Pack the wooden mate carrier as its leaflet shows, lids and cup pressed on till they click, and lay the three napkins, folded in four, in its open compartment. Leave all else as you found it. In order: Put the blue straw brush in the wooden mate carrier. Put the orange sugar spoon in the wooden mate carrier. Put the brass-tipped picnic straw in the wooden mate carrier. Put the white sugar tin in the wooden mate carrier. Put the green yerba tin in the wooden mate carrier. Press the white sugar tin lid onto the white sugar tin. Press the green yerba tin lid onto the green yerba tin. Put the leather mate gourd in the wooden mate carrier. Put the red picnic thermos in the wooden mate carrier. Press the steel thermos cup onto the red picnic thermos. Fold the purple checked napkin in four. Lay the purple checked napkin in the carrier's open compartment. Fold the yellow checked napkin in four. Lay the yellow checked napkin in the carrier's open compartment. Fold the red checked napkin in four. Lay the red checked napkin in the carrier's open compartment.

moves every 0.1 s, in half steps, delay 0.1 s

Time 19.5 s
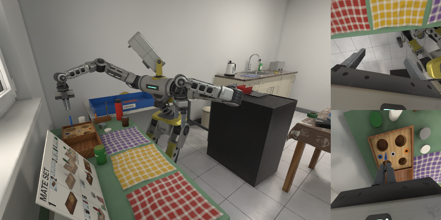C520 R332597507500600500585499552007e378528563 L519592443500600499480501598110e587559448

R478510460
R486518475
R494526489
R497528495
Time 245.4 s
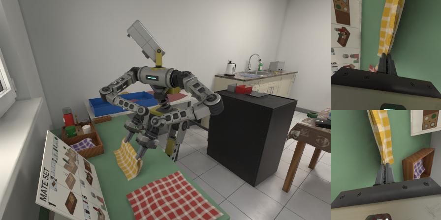C520 R441635462452583471429444457002e405570508 L466635422452583471571556543002e559563430

R522522514 L524522514
R518520511 L518520511
R516518511 L517518509
R516516511 L517518509
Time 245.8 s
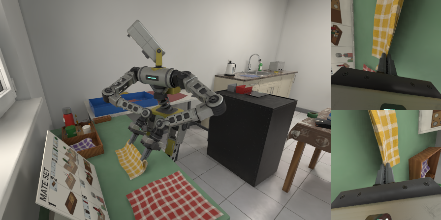C520 R446640465452583471429444457002e409572507 L470640425452583471571556543002e561564431

R517516509 L517518509
R515518509 L515518509
R512518510 L515518509
R513516508 L513516508
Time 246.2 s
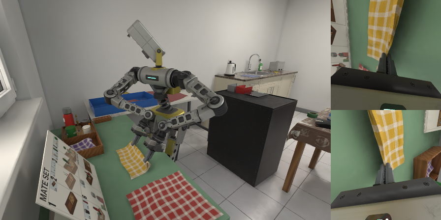C520 R449644467452583471429444457002e412575507 L474644427452583471571556543002e563565433

R511514506 L511514506
R507508505 L508508503
hold
hold
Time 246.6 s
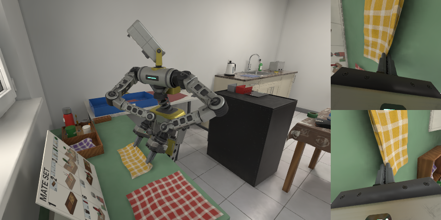C520 R451646468452583471429444457002e413577507 L476646428452583471571556543002e564566433

hold
R504496503500500500508 L504496501500500500510
R507492505500500500521 L508492503500500500522
R511490506 L509488508500500498500
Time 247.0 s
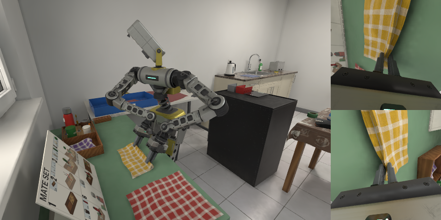C520 R452645469452583471429444457023e413576506 L477646428452583471571556543024e565565434

R511488506500500498517 L511488508500500498516
R513486506503500496500 L513486508503500496500
R513482508503500494503 L513482508503500494504
R511476508506500491500 L511476506506500491500
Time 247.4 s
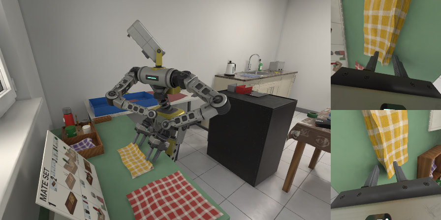C520 R455642471454585472428447456043e413576506 L479642430455585472572553544044e567563434

R507468505508500489505 L507470505508500489504
R508462503508500487500 L506462503508500487500e497472491
R506462503508500487500 L506460503506500487500
R504470503506500489500 L506468503506500491500
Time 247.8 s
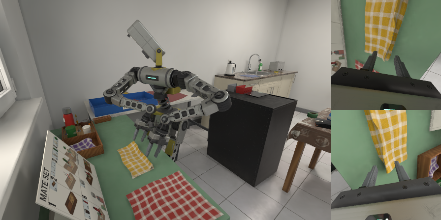C520 R456635472462590477423456453048e409572507 L481634431462590477577544547048e567558433

R504478503503500492500 L504480503505500493500
L500490500
R500498500 L498496500500500498503
L500500500500500500500
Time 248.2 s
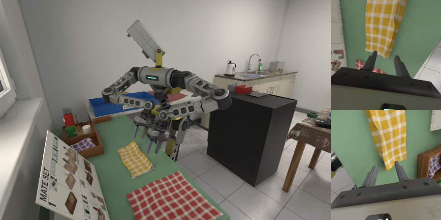C520 R457632472466591478422459452048e408571507 L481632431466591479578540548048e567557432

L500500500
hold
hold
R501500496502496500503 L503500496
R499500492504492499504 L505498495500500498500
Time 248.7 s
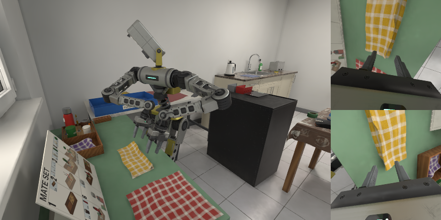C520 R457632472465591478422459452048e408571507 L481632431465591479578541548051e567557432

R500498488506486499500 L508496491503500496500
R498498486508480499500 L510494488503500494503
R499498480510476500500 L515492482503500494500
R498498477513472498505 L518492481505500493500
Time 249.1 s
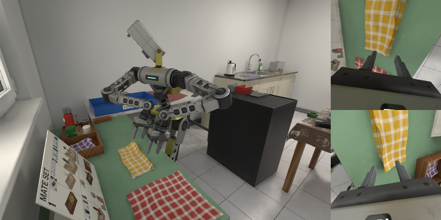C520 R456632469469593479429463441052e407569506 L483631429468593480579537548054e568555433

R500498476513468498500 L518492479505500493500
R498498475513468498500 L518492479505500493500
R500498476513468498500 L518490479503500492500
R500498476513468498504 L518490479503500492504
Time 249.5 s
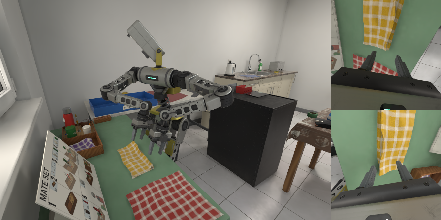C520 R456631464473595481442469425057e407566505 L487629425473595484581532549054e570553434

R498498475513468498500 L518490479505500493500
R498498475513468498503 L518490479505500493500
R498500475514468498500 L518492479505500493500
R498502477513468498500 L518492479503500492503
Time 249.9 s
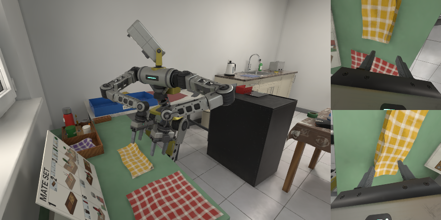C520 R456631459479597485461478410064e407563504 L490627421478597487582526550058e571552434

R497504479511468498500 L515492482503500492500
R497506479509468495503 L513494486503500492500
R499508480509468495500 L510496490503500494500
R499510480507468495500 L508496489503500496503
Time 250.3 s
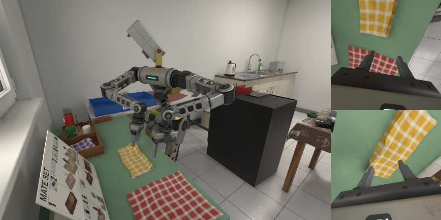C520 R455632454484598489484487402067e408562503 L494625417483598490584520551061e571551434

R499512482507466495500 L508496489503500496500
R497512483507466495504 L508496489503500496500
R499514484507468495500 L508498491503500496500
R497514481507468495500 L508498491503500494503
